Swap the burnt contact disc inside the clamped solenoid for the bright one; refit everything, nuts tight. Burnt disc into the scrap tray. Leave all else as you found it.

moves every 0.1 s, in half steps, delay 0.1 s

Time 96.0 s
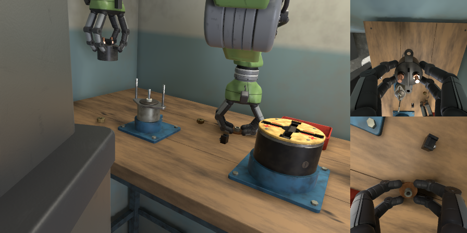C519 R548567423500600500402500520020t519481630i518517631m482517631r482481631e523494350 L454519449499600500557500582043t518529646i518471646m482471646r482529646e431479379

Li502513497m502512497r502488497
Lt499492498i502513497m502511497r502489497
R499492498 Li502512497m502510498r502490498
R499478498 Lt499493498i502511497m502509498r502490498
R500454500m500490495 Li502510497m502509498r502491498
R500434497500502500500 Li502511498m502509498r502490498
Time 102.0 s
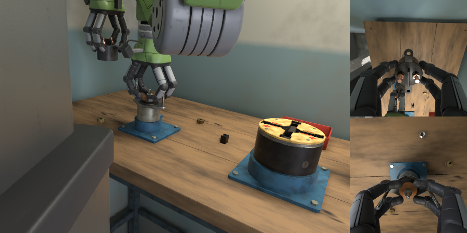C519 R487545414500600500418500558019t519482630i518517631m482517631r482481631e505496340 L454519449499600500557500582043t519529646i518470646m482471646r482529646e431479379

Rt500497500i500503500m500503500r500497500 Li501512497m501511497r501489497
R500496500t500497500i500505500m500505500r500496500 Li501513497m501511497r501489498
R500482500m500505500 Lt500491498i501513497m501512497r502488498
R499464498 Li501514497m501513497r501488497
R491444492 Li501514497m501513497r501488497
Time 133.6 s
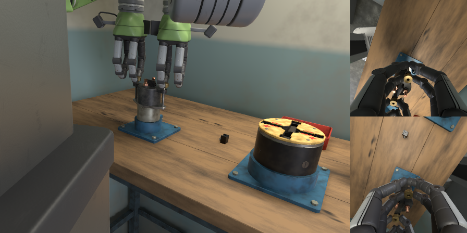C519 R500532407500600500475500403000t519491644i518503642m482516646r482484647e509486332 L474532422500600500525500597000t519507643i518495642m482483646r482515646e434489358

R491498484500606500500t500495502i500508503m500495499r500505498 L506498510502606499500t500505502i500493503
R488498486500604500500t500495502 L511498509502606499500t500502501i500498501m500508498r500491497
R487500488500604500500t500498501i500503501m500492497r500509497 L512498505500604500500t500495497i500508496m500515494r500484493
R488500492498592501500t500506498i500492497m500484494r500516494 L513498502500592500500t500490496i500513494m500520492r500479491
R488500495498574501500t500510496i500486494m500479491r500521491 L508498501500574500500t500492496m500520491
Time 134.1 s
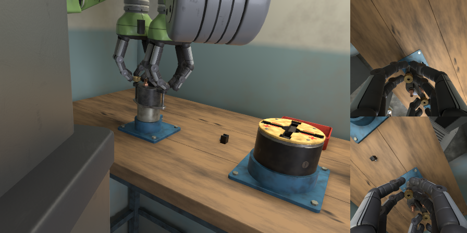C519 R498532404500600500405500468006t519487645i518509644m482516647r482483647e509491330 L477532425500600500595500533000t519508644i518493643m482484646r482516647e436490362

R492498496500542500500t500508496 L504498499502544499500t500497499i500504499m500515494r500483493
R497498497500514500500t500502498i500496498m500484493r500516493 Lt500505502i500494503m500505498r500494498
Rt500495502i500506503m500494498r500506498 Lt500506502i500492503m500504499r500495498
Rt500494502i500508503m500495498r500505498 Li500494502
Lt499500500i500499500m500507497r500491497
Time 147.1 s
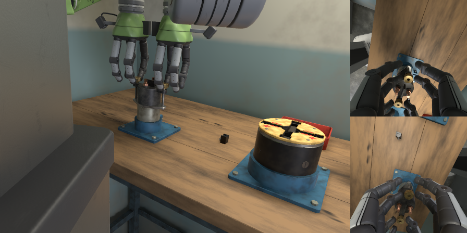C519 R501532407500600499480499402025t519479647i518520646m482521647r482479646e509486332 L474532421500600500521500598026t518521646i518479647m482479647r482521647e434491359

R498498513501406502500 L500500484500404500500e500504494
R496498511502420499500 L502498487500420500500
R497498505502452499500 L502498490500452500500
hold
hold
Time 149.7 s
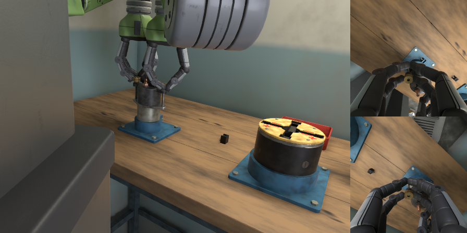C519 R497532403500600501400500493000t519493643i518504642m482516646r482484646e509492330 L478533425500600500600500507000t518508643i518496642m482484646r482516646e437491363

Ri500507503 L499498498t500506502
hold
R500498497500494500500t500497501i500505501m500497499r500502499 L499498498500494500500t500503501i500495502m500503499r500497499
R502498499500482500500t500495501i500507501m500501499r500499500 L496498498500482500500t500505502i500493502m500499500r500501500
R507500502500448500500t500493502i500509502m500503500r500497501e503484500 L490498495500448500500t500506501i500492502m500497500r500503500e498502501
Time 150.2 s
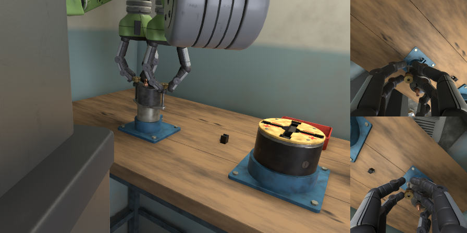C519 R497532403500600500401500490010t519486645i518512645m482517647r482483646e509492330 L478533425500600500599500510011t518515645i518487645m482483647r482517647e437491363

R513500502500412500500t500494501m500503500r500497500 L486498493500412500500t500505501i500493501m500496500r500504500e495508497
R514498504500396500500m500503500r500497500 L484500490500396500500e493506495
R512498508500394500500i500502500m500502500 L487500488500392500500
R509498511500392500500m500501500 L490498485500392500500
R505500512502392499500 L490500482498394501500
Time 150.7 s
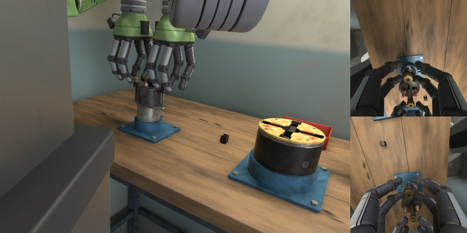C519 R500532405499600499442499418024t519480647i518520647m482521647r482479646e509487331 L475532423500600500557500582025t518520647i518479647m482479647r482521647e435492361

R502498514502394499500 L493500482498394501500r500499500
R499498514500396500500 L499498483500394500500
R498498513500404500500 L500498484500404500500
R498498510501420502500 L502498487500420500500m500501500
R498498504501454502500 L502500490500454500500
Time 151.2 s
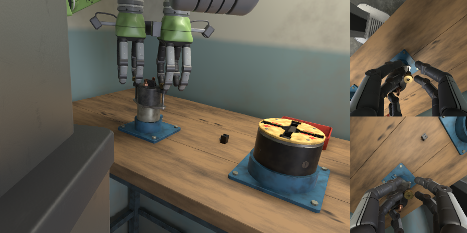C519 R500532410500600499534499406025t519480647i518521647m482521647r482479646e509483334 L474532419500600500467500594025t518520647i518479647m482479647r482520647e434492357

R497498500502484499500 L500500494500484500500
R499500498502498499500
hold
Rt500503500i500497500m500497500r500502500 Lt500497500i500503500m500503500r500497500
R499498498500502500500t500505500i500495500m500495500r500505500 L499498498500502500500t500495500i500505500m500505500r500495500
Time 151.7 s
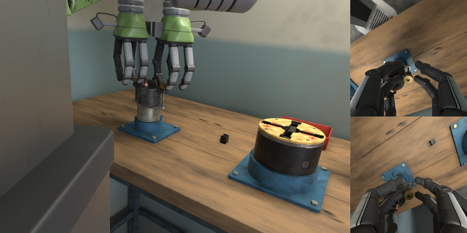C519 R500533410500600500546500411025t519480647i518521647m482521647r482479646e509482334 L475533418500600500454500589025t518520647i518479647m482480647r482520647e433492357

R499498498500504500500t500505500m500495500 L499498498500504500500t500495500m500505500r500495500
R500498497500504500500t500505500i500495500m500495500r500505500 L500498500500504500500t500495500i500505500m500505500r500495500
R500498497500506500500t500501500i500499500m500499500r500501500 L500498500500506500500t500498499i500502499m500503499r500497499
R499498496500512500500t500503499i500495498m500494498r500506498 L497498500500512500500t500495498i500508497m500510496r500491496
R500500494500522500500t500507497i500489495m500487495r500513495 L497498503500522500500t500491496i500514494m500517493r500484493
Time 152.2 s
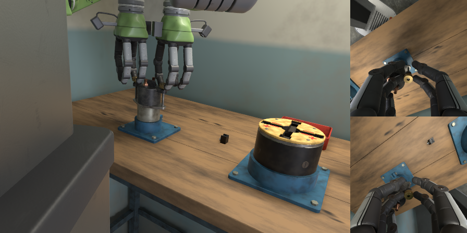C519 R500532410500600500542500409013t519486647i518515647m482517647r482482647e509482334 L474532418500600500458500591012t518514646i518485646m482483647r482517647e434491357

R501500489500554500500t500512494i500482492m500480491r500520491 L498498507500554500500t500489495i500516493m500520491r500480491
R501498486500588500500m500480491 L496498511502588499500
R499498483500602500500t500506497i500491496 L499498514502602499500t500498499i500503499m500516494r500485494
R496498483500604500500t500499501i500501501m500490497r500510497 L502498514500604500500t500505502i500493503m500505499r500495499
R493498482500606500500t500495502i500507503m500496499r500504499 L506498513500606500500t500506502i500492503m500504499r500496499
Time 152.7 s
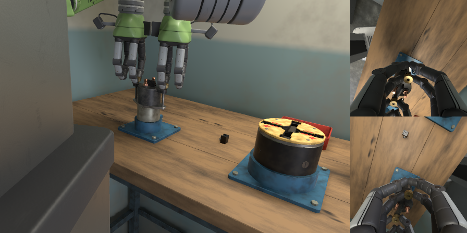C519 R501533407500600500475500403000t519493643i518504642m482516646r482484646e509485332 L474533421500600500525500597000t518507643i518495642m482484646r482516646e434492359

R490498485500606500500 L508498512502606499500
R487500488500606500500t500499500i500503501m500493497r500507497 L511498509502606499500t500498499i500503498m500512495r500489496
R487500490500602500500t500506498i500493497m500485494r500515494 L511498507500604500500t500491496i500513494m500519491r500482492
R486498493498592501500t500509496i500487494m500480491r500520492 L511498504500592500500t500490496i500514494m500520491r500481491
R488498495498574501500r500519492 L510498502502574499500t500494497i500509496
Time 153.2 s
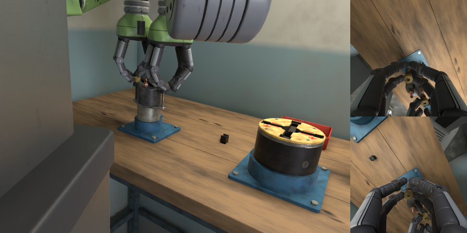C519 R498533404500600501406500467000t519492644i518507643m482516646r482484646e509490330 L477533425500600500595501532000t518508643i518495642m482484646r482516646e436491362

R492498496500542500500t500502499i500496498m500484494r500515494 L504498499502542499500t500498499i500503499m500515494r500485494
R497498497500514500500t500495502i500506503m500495499r500504499 L500498497500514500500t500505502i500493503m500505499r500495499
R499498498500502500500t500494502i500507503m500496499r500503499 Lt500506502i500491503m500504499r500496499
Rt500496502 L499498498i500493503
Rt499500500i500501500m500492497r500507498 L499498498t500501500i500499500m500507497r500492497
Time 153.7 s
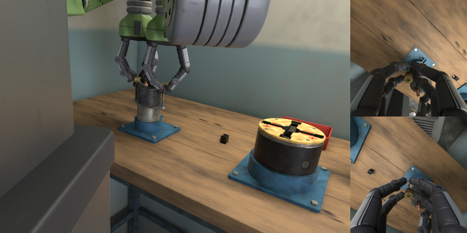C519 R497532403500600500400500494005t519488645i518510645m482517647r482483646e509492330 L478533425500600500600500506006t518512645i518489644m482483646r482517647e437491363

R500500497500494500500t500499500i500501500m500495498r500505498 L499498498500494500500t500501500i500499500m500505498r500495498
R502500499500482500500t500495501i500506501m500500499r500500499 L496498498500482500500t500505501i500495501m500500499r500500499
R508498501500448500500t500491502i500510502m500504500r500497500 L490498495502448499500t500508502i500491502m500497500r500504500
R513498502500412500500m500504500r500496500 L486498493502412499500m500496500r500504500
R512498505500396500500 L485498492500396500500r500504500
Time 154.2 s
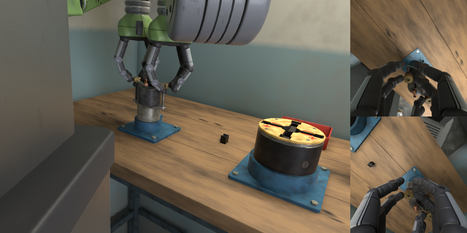C519 R498533404499600500406500466018t518482647i518517646m482519647r482482646e509491330 L477533424500600500594500534019t518518646i518483646m482481646r482519646e437491362

R512498508500394500500t500498500 L487500488498394501500r500502500
R509500511502394499500 L487500485500392500500
R506500513502392499500 L491498484500392500500r500499500
R503498513500392500500 L496498483500394500500e495504491
R500498513500396500500 L499500483500396500500e499506493
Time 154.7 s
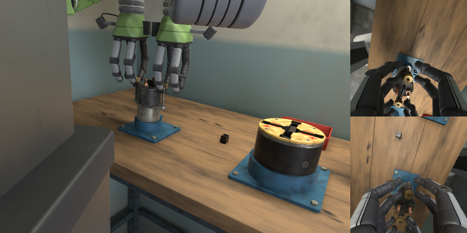C519 R501533407500600499480499402025t518479647i518520647m482521647r482479646e509487332 L474532421500600500520500598024t518520647i518480646m482479646r482521646e434491359

R498498513501406502500e498492507 L500500484498404501500e498500491
R496498511503420500500 L501498486498420501500
R497498505502452499500 L502498490500452500500
R497498500500484500500
R499498498
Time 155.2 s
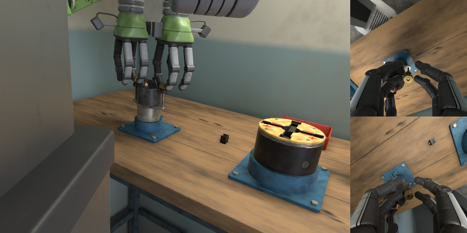C519 R500533410500600500546500411025t518479647i518520647m482521647r482479646e509484335 L475533418500600500454500589024t518520647i518480646m482479646r482520646e433491357

hold
Rt500503500i500497500m500497500r500502500 Lt500497500i500502500m500502500r500498500
R500498497500502500500t500506500i500495500m500495500r500504500 L499498498500502500500t500495500i500504500m500504500r500496500
R500498497500504500500i500495500 Lt500495500m500504500r500496500
R499498498502504499500t500505500i500495500m500495500r500504500e500490500 L499498498500504500500t500495500i500504500m500504500r500496500e501502502
R499498498502506499500t500501500i500499500m500498500r500500501 L497500500500506500500i500504500m500504500r500499500
